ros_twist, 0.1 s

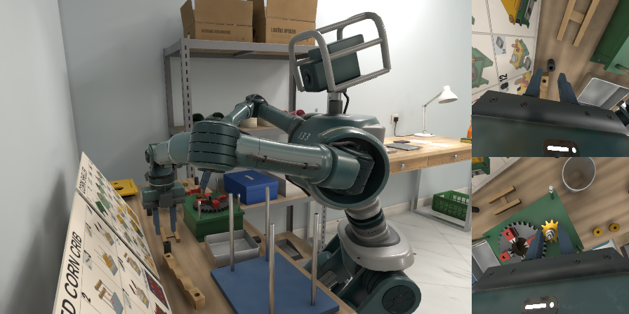R 446 -131 125, 34 8 -94, 24 -97 1, 28. L 501 136 83, 0 0 -100, -87 -49 0, 32. Base. Camera 230 886 455, 9 -97 -22, -100 -9 -2

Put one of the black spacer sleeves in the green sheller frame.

right_twist: {linear: {x: -0.002, y: -0.007, z: 0.197}, angular: {x: 0.00, y: 0.00, z: 0.00}}
right_gripper: {position: 0.028}
left_twist: {linear: {x: 0.000, y: 0.000, z: 0.000}, angular: {x: 0.00, y: 0.00, z: 0.00}}
left_gripper: {position: 0.030}
cmd_vel: {linear: {x: 0.000, y: 0.000}, angular: {z: 0.00}}
